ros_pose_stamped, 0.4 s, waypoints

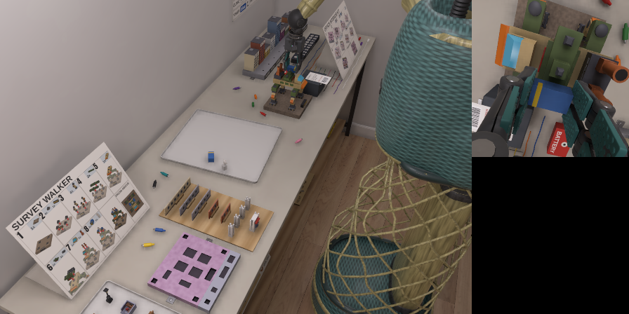R 576 -495 194, 0 -1 -100, 99 -14 0, 43. Base. Camera 292 1290 1188, 23 -72 -66, -95 -30 1
pose: {position: {x: 0.5762, y: -0.4955, z: 0.1942}, orientation: {x: 0.755, y: 0.655, z: -0.001, w: 0.003}}
gripper: {position: 0.0434}
base: {forward: 0.0000, left: 0.0000, turn_left: 0.000}

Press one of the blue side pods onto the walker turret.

pose: {position: {x: 0.5760, y: -0.4949, z: 0.1813}, orientation: {x: 0.755, y: 0.655, z: 0.000, w: 0.003}}
gripper: {position: 0.0336}
base: {forward: 0.0002, left: 0.0001, turn_left: 0.000}
